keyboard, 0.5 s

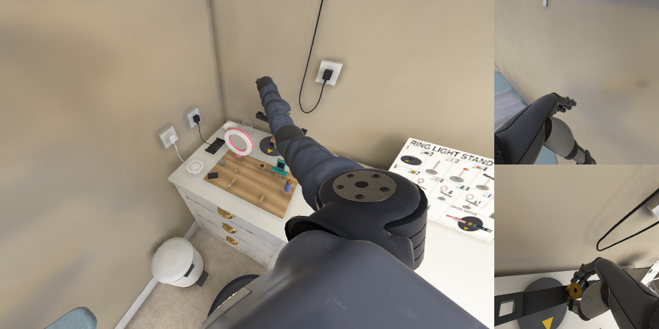R 164 505 750, -2 100 1, 93 2 38, 24, tips 15 27 124, 23 67 125, 6 67 125, -10 41 57, -22 41 52. L -625 277 -131, -36 61 70, 89 0 45, 96, tips 15 12 123, 21 -106 124, 4 -106 125, -13 -107 122, -28 -104 102. Base. Head -42 49. Camera 705, 0 76 65, 100 0 0

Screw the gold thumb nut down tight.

R> e1 z2 thumb -1 -11 2 index 1 6 1 middle 0 5 1
